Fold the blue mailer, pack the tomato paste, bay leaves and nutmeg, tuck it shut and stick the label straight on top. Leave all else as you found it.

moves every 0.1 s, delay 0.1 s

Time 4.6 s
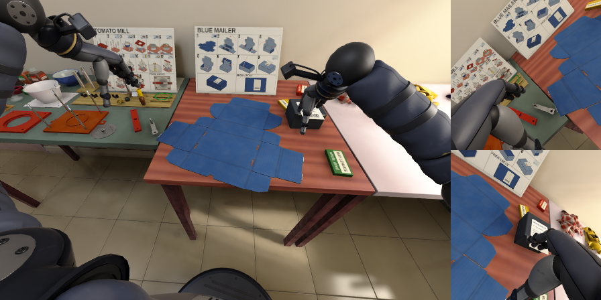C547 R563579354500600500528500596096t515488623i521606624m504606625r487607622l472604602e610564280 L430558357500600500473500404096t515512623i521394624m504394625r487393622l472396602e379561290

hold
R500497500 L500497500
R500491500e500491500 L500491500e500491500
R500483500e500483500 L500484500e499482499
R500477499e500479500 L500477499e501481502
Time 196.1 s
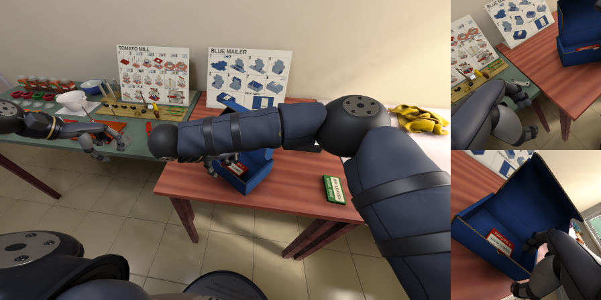C547 R501602325522597498570486570061t515509624i524585625m507585625r490540566l479539559e550542298 L416596333528595487458500409035t515478624i523429625m506428625r490460566l479461559e374523247

R509498490499493501500t500492500i500508500m500508500 L509501503503507499500t500498500i500501500m500501500
R518497481498486501500 L518502507505514498500t500490498i500504499m500505499r500500498l500500499
R523497477498483501500 L523502509506517497500t500497500i500501500m500502500r500499500l500501500
R524497476498481502500t500498500 L523502509506517497500t501489497i500506499m500506498r500500498l500500499
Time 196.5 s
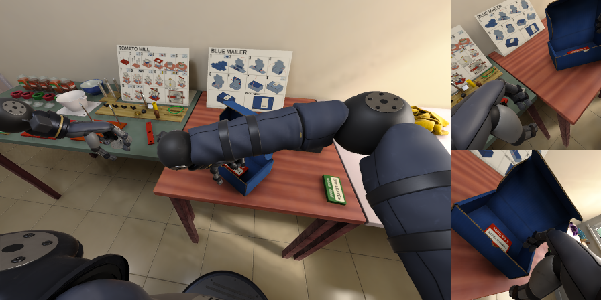C547 R507601320522598499560488579074t515502624i524592625m507592625r490540566l479539560e557541298 L421597336529595488446505416027t515473624i523431625m506431625r490460565l479461559e372527249

R524497475498481502500e539489494 L522503508506517497500t500500501i500500501m500501500r500500501l500500501
R524497475498481501500e536480490 L521502508507516497500t500504501m500499501
R524498477497482501500e535476487 L522502508507516497500
R525498479497482501500e538483485 L522502508506517497500
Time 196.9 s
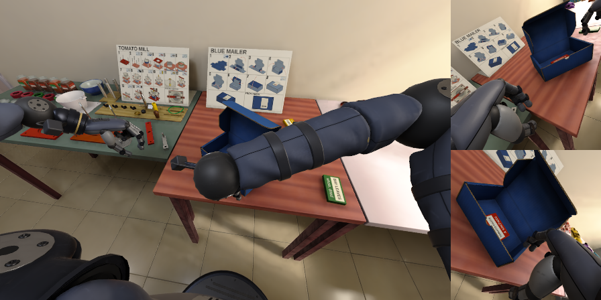C547 R517600309519598503535491593076t515501624i524592625m507592625r490540566l479539560e574535295 L430598339530595490427516434026t515473624i523432626m506432625r490460566l478461560e370538257

R527499484498481501500e544492483 L522503509506517498500
R528501490498481501500e549497479 L522503509506516498500
R529503496497482501500 L522502509506516497500
R530504500497482502500e557512468 L522502508507517497500
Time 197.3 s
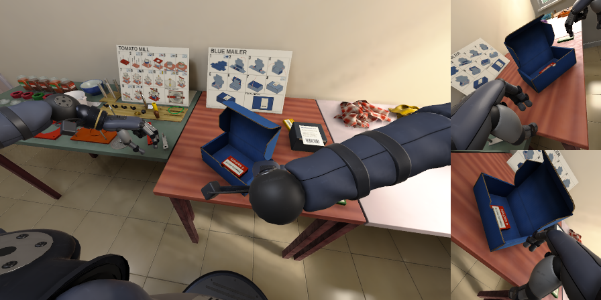C547 R528600303516599505507494600076t515501624i524592625m507593625r490540566l479539560e593530288 L440599343531595490413524456029t515475624i523432626m506431625r490460566l478461560e370548268

R532505505498481502500e558517461 L521503508507517497500
R533507508498481501500 L522503509506517497500
R533507509498482501500 L522502509506516497500
R532507509498482502500 L521502509506516497500
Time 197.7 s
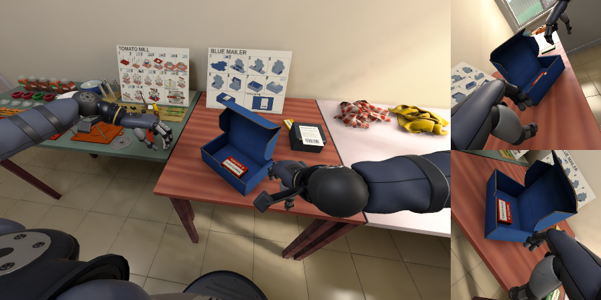C547 R542603306513599505478498598076t515501624i524592625m507593625r490540566l479539560e617536271 L450601347533594492407531483029t515476624i523432626m506431625r490460566l478461560e374559279

R532507509498481502500 L521503508506517498500
R533506510498481501500 L522503508506517498500
R533506510498481501500 L522503509506516497500
R532507509498481502500 L521502509506516497500
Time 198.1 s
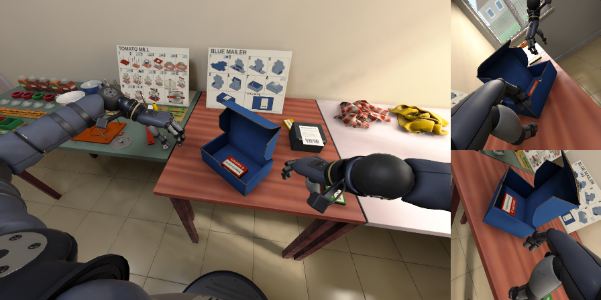C547 R558607310509600505449501586076t515501624i524592625m507593625r490540566l479539560e634541246 L460602352535593492408536514029t515476624i523432626m506431625r490460566l478461560e384571294

R532506510498481502500 L521502509506517497500
R533506510499481501500 L522502509507517497500
R533507510499481501500 L522503509507516498500
R532507510498481501500 L521503508506516498500
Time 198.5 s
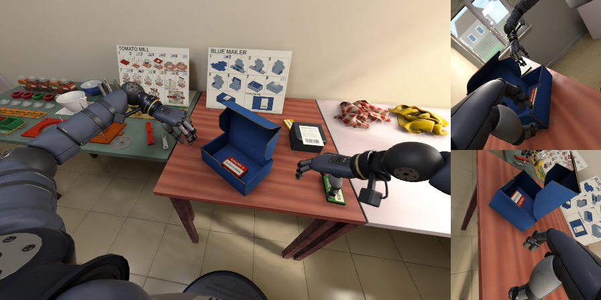C547 R571609314505600504429501571076t515501624i524592625m507593625r490540566l479539560e637543238 L469603355537593492415537537029t515476624i523432626m506431625r490460566l478461560e392575303

R532506509498480501500 L521503508506517497500
R532506509498480501500e500507503 L521504509506517497500
R532507510498480501500 L522506510506516498500
R531506510499481502500 L522510509506516498500
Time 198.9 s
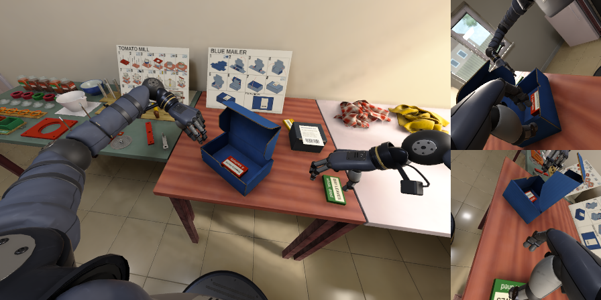C547 R585612318503600502412501547076t515501624i524592625m507593625r490540566l479539560e638547237 L478604359538592490429536561029t515476624i523432626m506431625r490460566l478461560e406578313

R530506509499482502500 L518520506505511498500e524503512
R526506508499483501500 L512529504503506499500e516506506
R515503504499490500500 L506528503
L504522501
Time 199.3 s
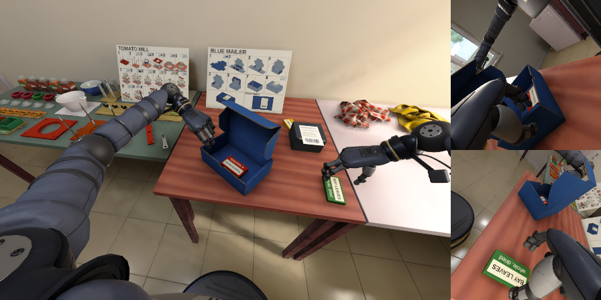C547 R597614322499600501403499523076t515501624i524592625m507593625r490540566l479539560e636551244 L485614362539592490440534573029t515476624i523432626m506431625r490460566l478461560e417580319

L501512500
hold
R500500500
hold
hold
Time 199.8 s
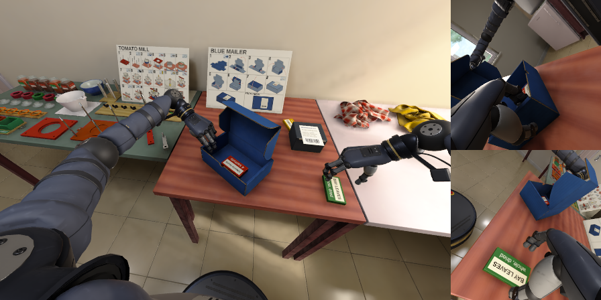C547 R598614322500600500403500523076t515501624i524592625m507593625r490540566l479539560e636551244 L486618362539592490440533573029t515476624i523432626m506431625r490460566l478461560e419583319

hold
L500499499
hold
hold
hold
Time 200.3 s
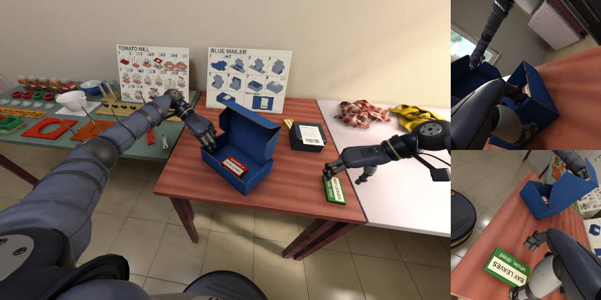C547 R598614322500600500403500523076t515501624i524592625m507593625r490540566l479539560e636551244 L486618362539592490440533573029t515476624i523432626m506431625r490460566l478461560e419583319

R500511500 L501500500t500494500i500506500m500505500
R499521499
R499525499 L501500500i500506500m500506500
R499523499e499506504 L501499499t500495500i500506500m500506500
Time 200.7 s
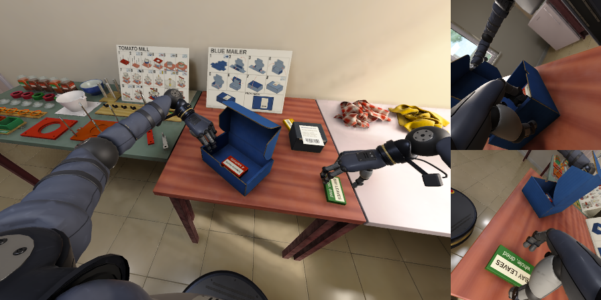C547 R598620322500600500403500523076t515501624i524592625m507593625r490540566l479539560e636553245 L486618362539592490440533573020t515471625i523437626m506435626r490460566l478461560e419583319

R499519499 Li500506500m500506500
R499514499 Lt500496500i500506500m500506500
R500508499500501500500 Lt500495500i500507500m500506500
L500500500t500495500i500507500m500506500
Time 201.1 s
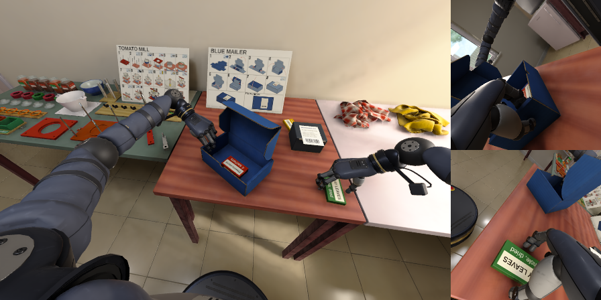C547 R597628322500600500403500523076t515501624i524592625m507593625r490540566l479539560e635556246 L487618362539592490440533573009t515467625i523443626m506442626r490460566l478461560e419583319

Lt500498499i500503499m500501499
Lt501487496i498508497m500505497r500500499l501500499
Lt503475490i497513493m500508495r500500497l501500497
Lt505467486i497513493m499511494
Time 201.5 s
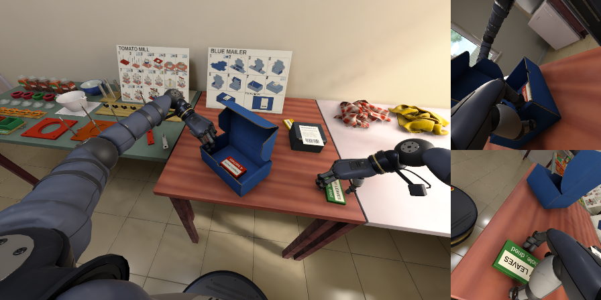C547 R597629322500600500403500524076t515501624i524592625m507593625r490540566l479539560e635556246 L486618362539592491440533573007t514469625i523447626m506446625r490460565l479461559e419583319

Li498510494m499512493r500500497l501500497
Rm499499500 Li497512494m498516492r500500497l501500497
Lt506472488i497514494
L500500500r500500497l500500498
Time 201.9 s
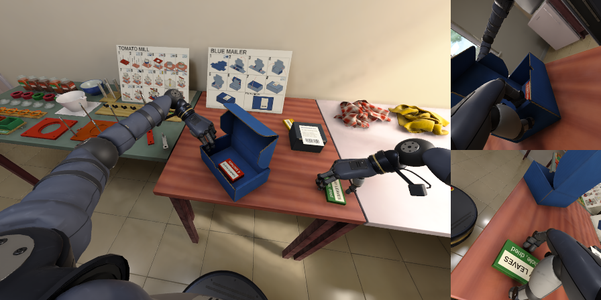C547 R597629322500600500403500524076t515501624i524592625m506592625r490540566l479539560e635556246 L486618362539592490440533573004t513464624i524447625m505444625r490460561l479461555e419583319

Lr500500497l500500498
L500500499500499500500
L500500496500497500500
Rm501500500 L499500493499495500500t507471487r500499498l500499499
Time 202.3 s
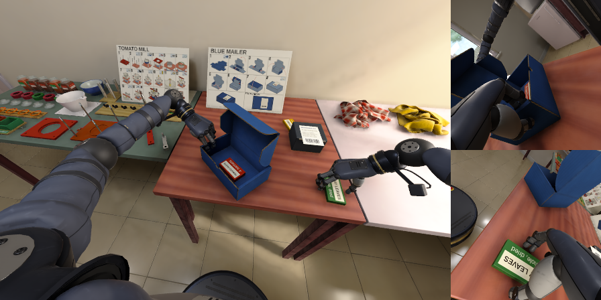C547 R597629322500600500403500524076t515501624i524592625m506592625r490540566l479539560e635556246 L487618361539592491439533572004t513465624i525447625m503444625r490460559l479461553e418583318

L499500491499493500500
L500499488500490500500
L501500485500488500500i495514494r499499499l500499499
L501500483499488499500
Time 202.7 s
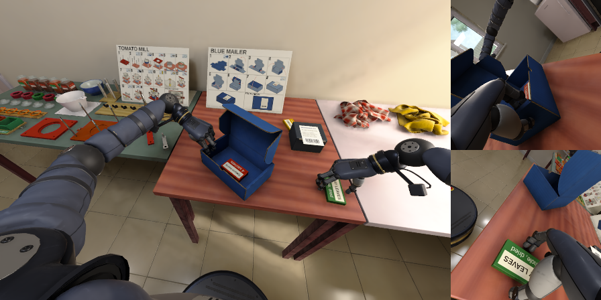C547 R597629322500600500403500524076t515501624i524592625m507592625r490540566l479539560e635556246 L487618357539592496430532564004t514465624i525447625m503445625r490459557l479460552e411584314

L502500482499488499500
L503499483499488500500t508470487m502516491r500498499l500499499
L503500484500488500500
L503500486500490499500
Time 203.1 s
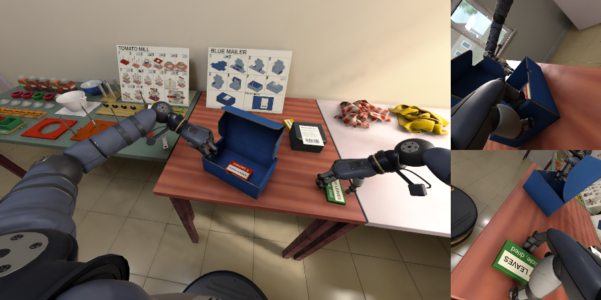C547 R597629322500600500403500524076t515501624i524592625m507592625r490540566l479539560e635556246 L488618350539592503420533550004t514465624i525447626m502445625r490458556l478459551e400585306

L502499489499492499500i495515493
L502499492499494499500e490494493
L501500495500496500500
L500500497t505470487
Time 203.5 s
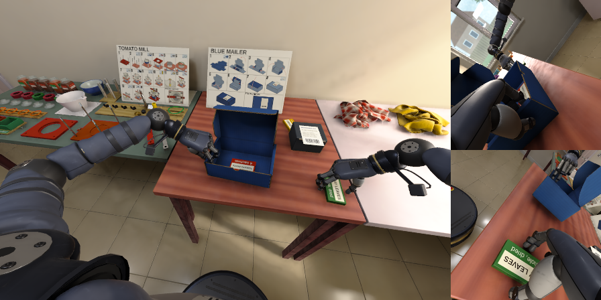C547 R597629322500600500403500524076t515501624i524592625m507592625r490540566l479539560e635556246 L489618345539592508414533540004t515465624i523446626m501447624r490457556l478458551e393583301

hold
L500500500499500499500
hold
hold
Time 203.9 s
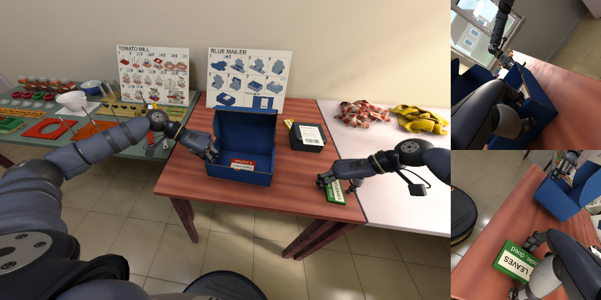C547 R597629322500600500403500524076t515501624i524592625m507592625r490540566l479539560e635556246 L489618345539592508414533540004t515465624i523446626m501447624r490457556l478458551e393583300

L502500500500500502500
L503500499501500504500
L503500499501500504500
L502500500501500504500t504470487i497517492m504514492
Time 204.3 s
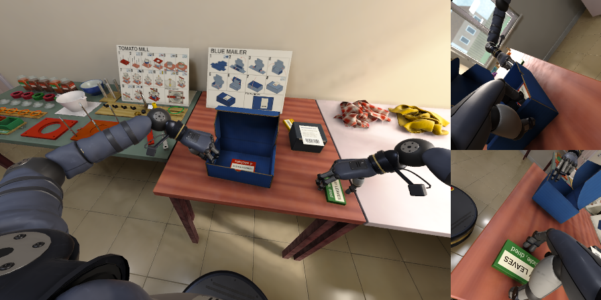C547 R597629322500600500403500524076t515501624i524592625m507592625r490540566l479539560e635556246 L489618345535593509413529540004t515465624i523446626m501447624r490457556l478458551e394582301

Rm499500500 L502501499501500503500
L502500499501500502500
Lt503470487i495518491
hold
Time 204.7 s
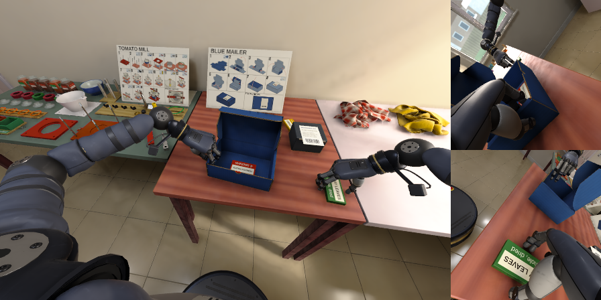C547 R597629322500600500403500524076t515501624i524592625m506592625r490540566l479539560e635556246 L490618345531594511412524540004t515466624i525447626m502447624r490457556l478458551e395581302

L500500500499500500500
Li502514494
hold
Rt500504500i500494500m500496500
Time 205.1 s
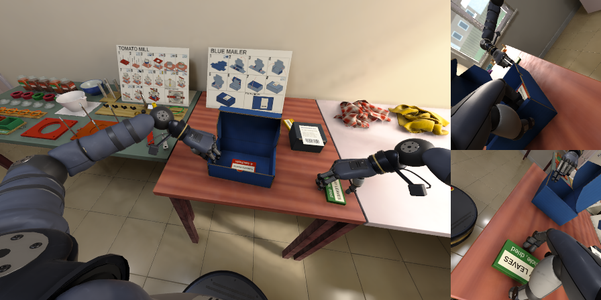C547 R597629322500600500403500524076t515501624i524592625m506592625r490540566l479539560e635556246 L490619345531595510412524540004t514465624i521445626m502447624r490457556l478458551e395581303

Rt500505500m500495500 L500500500t503471487i497518492
Rt500505500i500494500m500495500
Rt500505500i500494500m500495500
Rt500504500i500494500m500495500 Lt503471488i503515494
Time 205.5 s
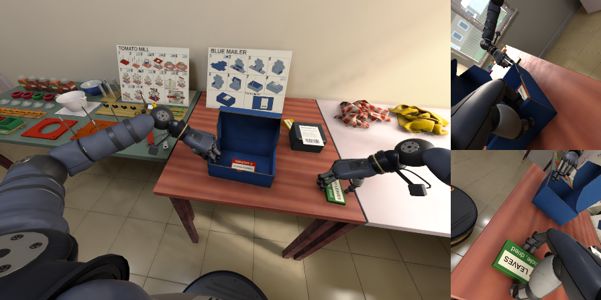C547 R597629322500600500403500524065t515506624i524586625m506587625r490540566l479539560e635556246 L490619345531595510412524540004t513465624i517446625m502447624r490457556l478458551e395582303

Rt500504500i500494500m500495500
Rt500504500i500495500m500495500
Rt500504500i500495500m500495500 Lt501471488i497518492
Rt500504500i500495500m500495500
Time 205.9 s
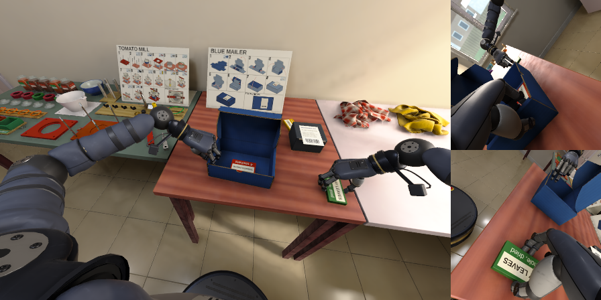C547 R597629322500600500403500524055t515510624i524579625m506581625r490540566l479539560e635556246 L490619345531595510412524540004t515465624i524446626m502447624r490457556l478458551e395581303

Rt500499500i500501500m501495500
Rt500501500i500500501m501500500 Li500516493
Rt500506500i500498500m500499500r500500498l500500499
Rr500500497l500500497
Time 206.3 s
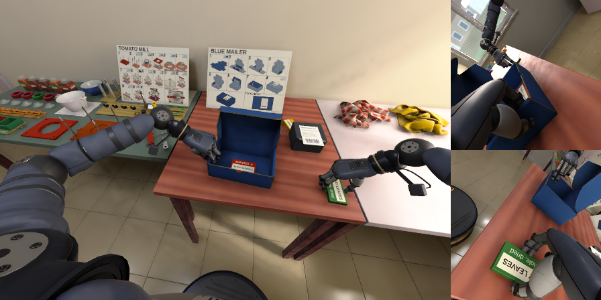C547 R597629322500600500403500524054t515510624i524579626m507579625r490540566l479539560e635556246 L490619345531595510412524540004t514465624i521446626m502447624r490457556l478458551e395582303

R500500500 Li498517492
Ri500497500m500497500r500500497
Rt501505500l500501498
Rr500501498
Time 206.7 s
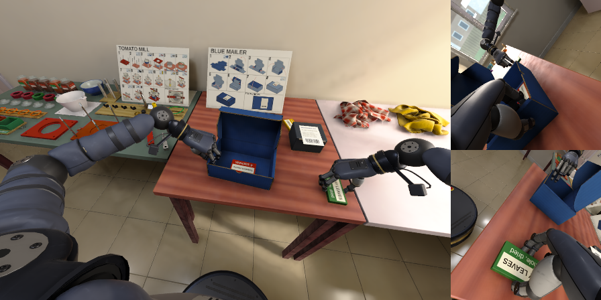C547 R597628322500600500403500524052t515511625i524578626m506579625r490540562l479539557e635556246 L490619345531595510412524540004t514466624i523446626m502447624r490457556l478458551e395582303

R500498500 Lt500477491i498513494m503511494
R499485500 Lt500492498i499504499m501504499
R497471500500502500500 Lt500501500i500499500m499499500
R487467497501508500500 Lt499502500i499498500m497498500
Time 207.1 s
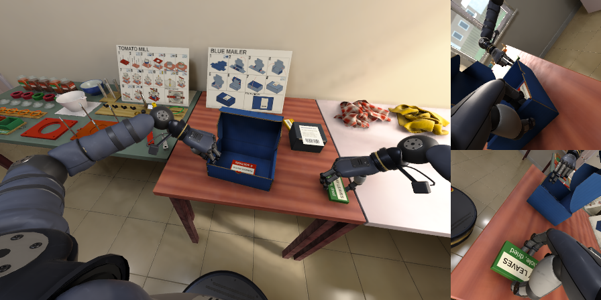C547 R597622322500600500403500525052t515511625i524578626m506578626r490541561l478540555e636554245 L490618345531595510412525540006t514467625i523445626m503446625r490457556l478458551e395581303

R476471496501515501500e505484483 L500499500t500503499i500497499m499497499
R471477495501518501500 L499490499t500504500i500496500m499496500
R470483495502519501500 L498480499t500510499i500487499m500488500r500502504l500502504
R470487494502519501500 L495473500498495500500t501506500i500489500m502489501r500501504l500501503
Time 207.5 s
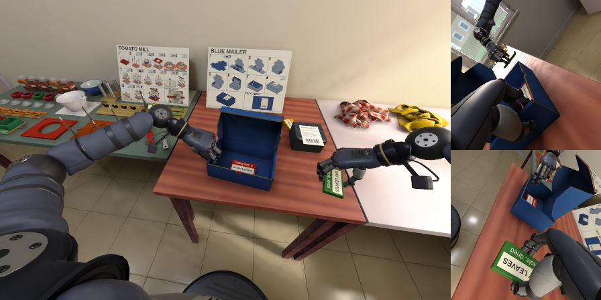C547 R587612320499600502411499545052t515511625i524578626m506578626r490541561l478540555e637549240 L490615344531595510412525540013t514470624i523441626m502442624r490457556l478458551e395581303

R470487494501519501500 L493472500496490500500r500502507l501502506
R470486495501519501500 L492480501495487500500t501500500i501498500m503497500r500500504l501501503
R469486495501519501500e498481501 L491489503494485500500t500499500m503499500r500500504l500500502
R469488495501519502500e495481507 L490494504493483499500r500500502l500500502
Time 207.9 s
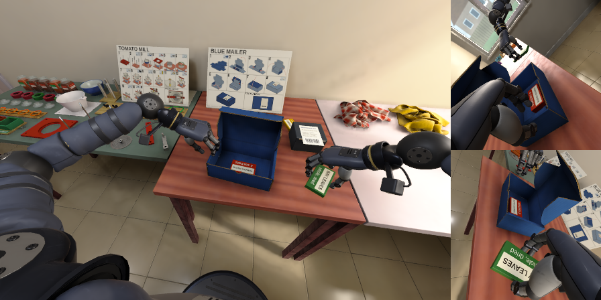C547 R573606318499600505427496569052t515511625i524578626m506578626r490541561l478540555e638544237 L487606345529595509407526524028t515476624i523432625m504432625r490459563l479461556e391576301

R470489496502519502500 L490496504493483499500r500500502l501501502
R470490497502520501500 L490497504493483500500l501501503
R469493500501520501500 L490497504493483500500r500501501
R468496503501519501500 L490498504494483500500r500501501
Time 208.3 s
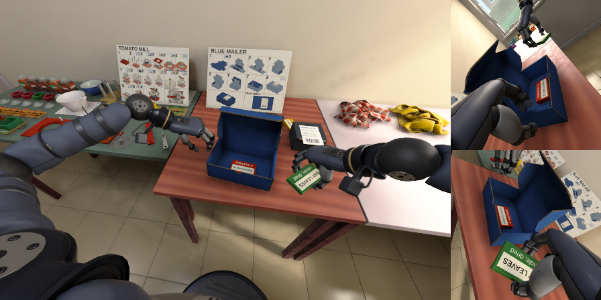C547 R560602316500600508450493586052t515511625i524578626m506578626r490541561l478540555e635537242 L482604347528596506404528496028t515475624i524432625m506432625r490459565l479461559e386572296

R468499505502519501500 L490498504494484500500r500501501
R468501507502520501500 L490497504493484500500
R467501507502520502500 L490496504493483500500
R467501506502519502500e464497546 L490497504494483500500
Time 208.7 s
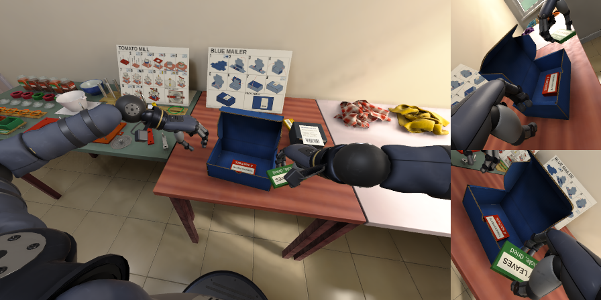C547 R546601319501599510477490597052t515511625i524578626m506578626r490541561l478540555e626536259 L478603348527596503409526469028t515475624i524432625m506432625r490460566l479461560e382568292

R467502506502519501500e459495545 L491497504494483499500
R467502507502519501500 L490497504493483499500
R467503510501519501500 L490497504493484500500
R469504520501517501500 L490496504493484500500
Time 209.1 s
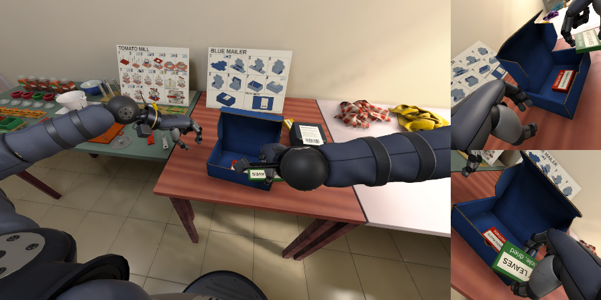C547 R531602322502599513506487599052t515511625i524578626m506578626r490541561l478540555e609535279 L473601350527596500420522444028t515475624i524432625m506432625r490460566l479461560e379565288

R471507531501514501500e455507527 L490497504493483500500
R479510540501509500500e467509519 L490497504493483500500
R488514545499503500500e479513512 L491497503493483500500
R495524537495500502500e488518508 L491497504494483500500
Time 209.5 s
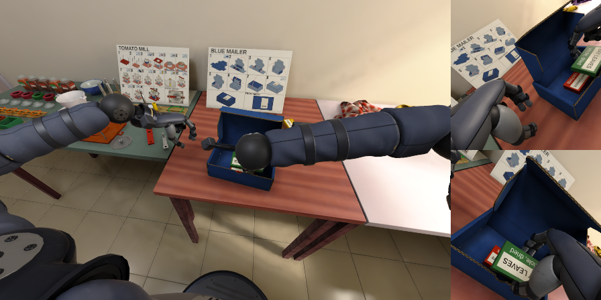C547 R520607339504599512524488596052t515511625i524578626m506578626r490541561l478540555e589540292 L469600352528596496440514421028t515475624i524432625m506432625r490460566l479461560e377562285

R500531525492499503500e495520505 L491497504494483500500
R502530514492499502500e496520504 L490496504493483500500
R502525506494500502500e499516502 L490497503493484500500
R501518502e499509501 L490497503493484500500
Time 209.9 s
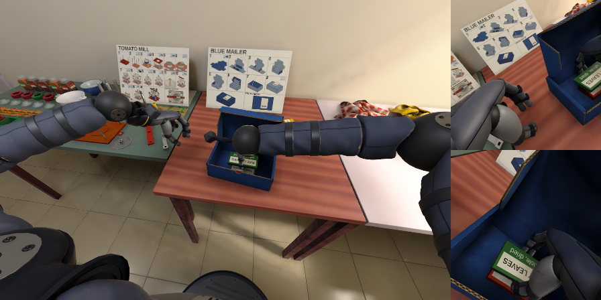C547 R519618346501600501524499597052t515511625i524578626m506578626r490541561l478540555e586547294 L464599353529596495459507409028t515475624i524432625m506432625r490460566l479461560e377561285

R500511500e498505501 L491497503494484500500
R500506500e498504501 L495498502496490500500
R501505500e501504500
hold
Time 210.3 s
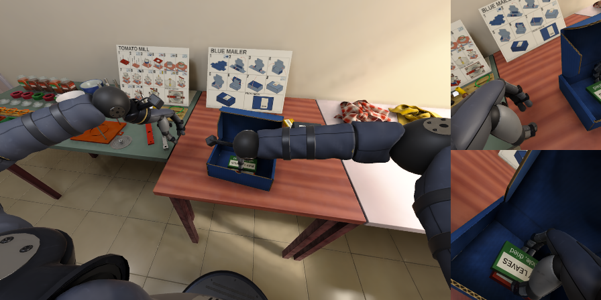C547 R519623346500600500524500597052t515511625i524578626m506578626r490541561l478540555e586550294 L461598354530595493477500403028t515475624i524432625m506432625r490460566l479461560e377561285

hold
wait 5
L501500501
hold
hold
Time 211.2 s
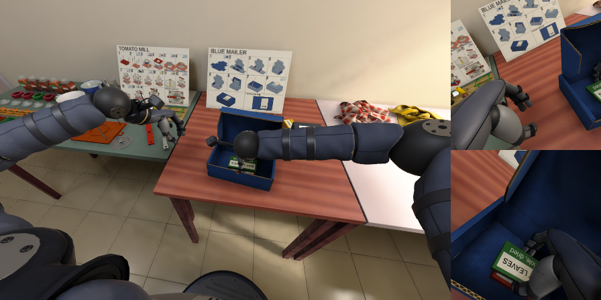C547 R519623347500600500524500597052t515511625i524578626m506578626r490541561l478540555e586550295 L462598354530595493476500403028t515475624i524432625m506432625r490460566l479461560e377561285

L500500500
R500500500
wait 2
Rt499506500m500498499r500501499l501500499
Rt499505500i500498500
Rt500502500i500499500m500499500r500500499l500500499
Rt501499500i500501500m500500501r500499501l499500501
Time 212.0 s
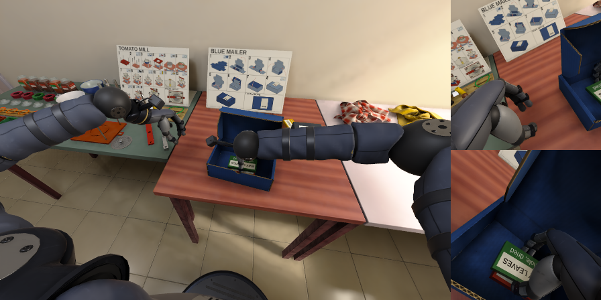C547 R519623346500600500524500597052t515511625i524578626m506578625r490541560l479540555e586550294 L462598354530595493476500403028t515475624i524432625m506432625r490460566l479461560e377561285

Rt501498500i500502500m500502500
Rt500497500i500503500m500503500l500500501
Rt500496500i500504500m500504500
Rt500497500i500506500m500505500r500500501l501500501
Rt500501500r500500502
R500499500t500501500l500500501
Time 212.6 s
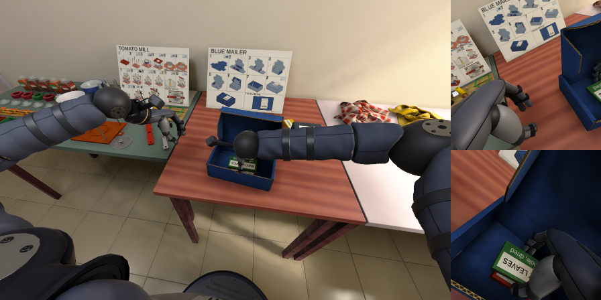C547 R519623346500600500524500597062t515507625i524584626m506584626r490540562l478540556e586550294 L462598354530595493476500403028t515475624i524432625m506432625r490460566l479461560e377561285

R500492500r500500502l500499501
R500482499t500501500r500500502l500499502
R500469494505500498500l501499502
R500458487511500497500r500500502e505473495
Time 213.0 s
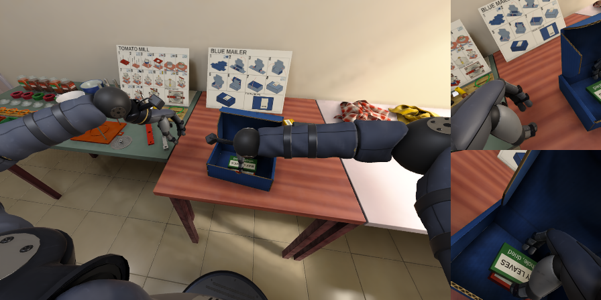C547 R519620346500600500524500597063t515508625i524586626m506585626r490540564l478540557e586549294 L462598354530595493476500403028t515475624i524432625m506432625r490460566l479461560e377561285

R502464473510500497500l500500501e509473493
R506477459506500498500l500500501e512482492
R508488455e514487492
R509493458i500499500
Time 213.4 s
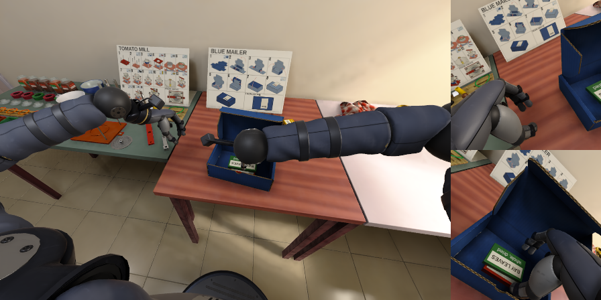C547 R520605335504599514523486596062t515508625i524586626m506585626r490540566l479539559e590539291 L462598355530595493476500403028t515475624i524432625m506432625r490460566l479461560e377561285

R506496472
hold
hold
hold
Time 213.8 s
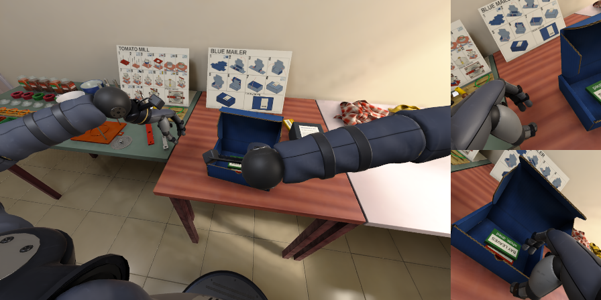C547 R523603324504599514523485596062t515508625i524585626m506585626r490540566l479539559e593536290 L462598355530595493476500403028t515475624i524432625m506432625r490460566l479461560e377561286

hold
R500500499
hold
R499500499
